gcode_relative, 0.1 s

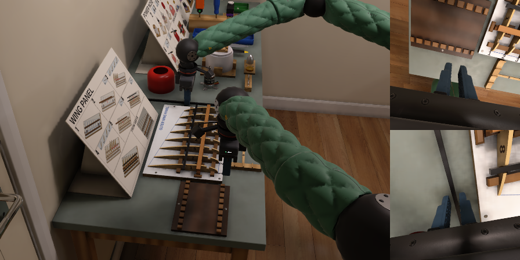R 967 -173 2, 0 0 -100, -21 98 0, 17. L 699 269 117, 0 0 -100, 21 -98 0, 14. Camera 535 1076 878, 24 -75 -61, -95 -32 2

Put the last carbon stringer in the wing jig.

T1 G91 G1 X0.0 Y-0.1 Z-0.8
